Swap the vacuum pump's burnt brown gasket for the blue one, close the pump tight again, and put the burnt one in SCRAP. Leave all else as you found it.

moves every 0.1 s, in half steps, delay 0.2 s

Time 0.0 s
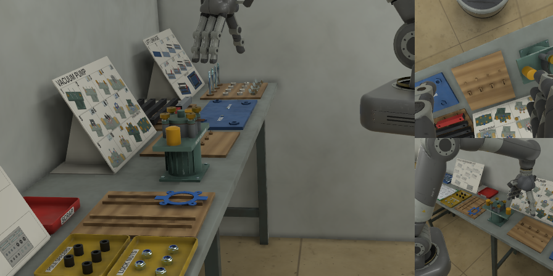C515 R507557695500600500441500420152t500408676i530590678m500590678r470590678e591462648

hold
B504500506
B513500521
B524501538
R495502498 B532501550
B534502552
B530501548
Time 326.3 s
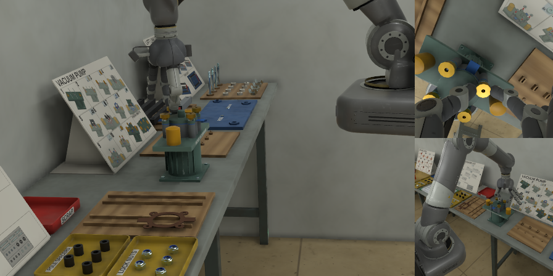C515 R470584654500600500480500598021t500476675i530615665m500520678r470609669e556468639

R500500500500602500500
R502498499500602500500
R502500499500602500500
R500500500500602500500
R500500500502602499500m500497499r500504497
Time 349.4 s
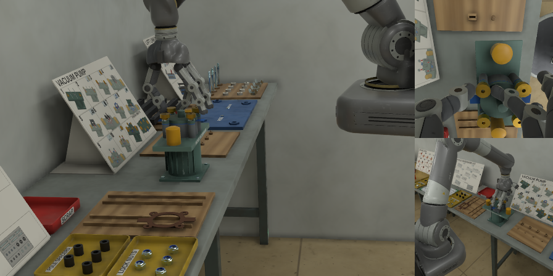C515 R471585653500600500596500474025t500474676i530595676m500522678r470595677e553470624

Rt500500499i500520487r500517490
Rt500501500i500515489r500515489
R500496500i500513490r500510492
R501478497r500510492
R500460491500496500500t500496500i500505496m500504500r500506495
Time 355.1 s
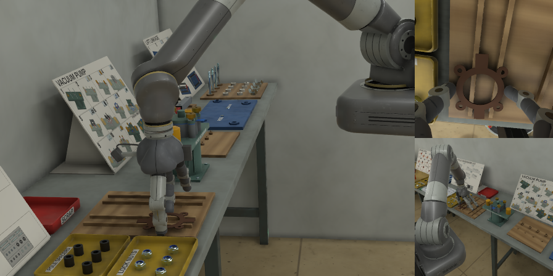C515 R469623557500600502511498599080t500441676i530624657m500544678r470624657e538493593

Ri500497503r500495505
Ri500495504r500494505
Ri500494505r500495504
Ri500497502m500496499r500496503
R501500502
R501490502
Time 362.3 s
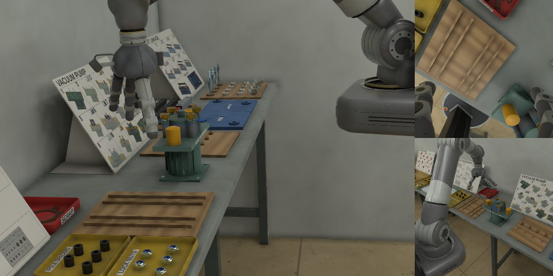C515 R456580593499600500462499593152t500407675i530624657m500590678r470625657e545476618

hold
hold
hold
hold
hold
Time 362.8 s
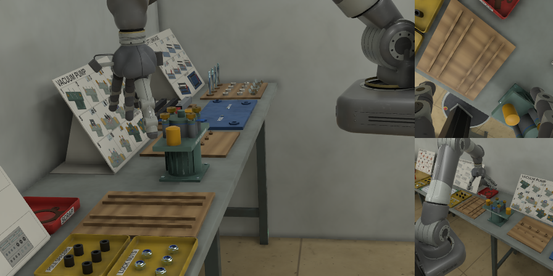C515 R456580593500600500462499593152t500407675i530624657m500590678r470625657e545476618

hold
hold
hold
hold
hold
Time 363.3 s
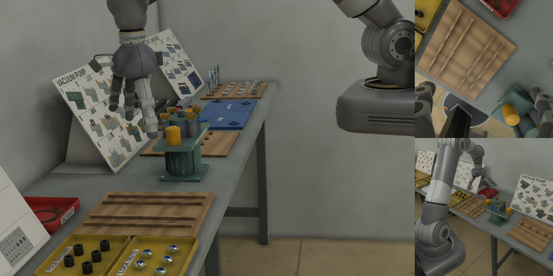C515 R456580593500600500462499593152t500407675i530624657m500590678r470625657e545476618

done
